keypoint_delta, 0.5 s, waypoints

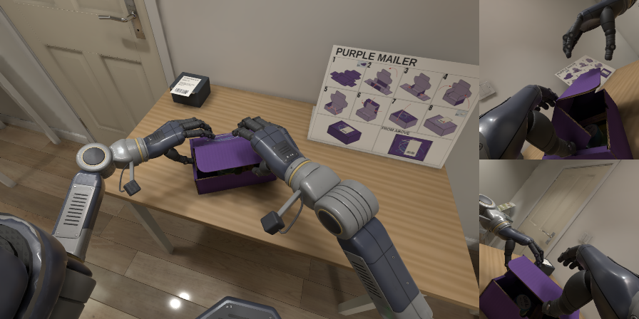R 18 395 331, -38 74 55, -42 -67 61, 80, tips 15 0 124, 21 95 126, 4 94 125, -13 95 122, -27 95 107. L -106 473 409, 61 71 34, -61 70 -37, 79, tips 15 0 124, 21 -94 126, 4 -94 125, -13 -95 122, -28 -93 107. Base. Head 12 52. Camera 1385, 0 79 62, 100 0 0

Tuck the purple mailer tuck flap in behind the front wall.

R499500501503503497499497503t500500500i500500500m500500500r500500500l500500500 L502507501493505495499501504t500500500i500500500m500500500r500500500l500500500 B500500500
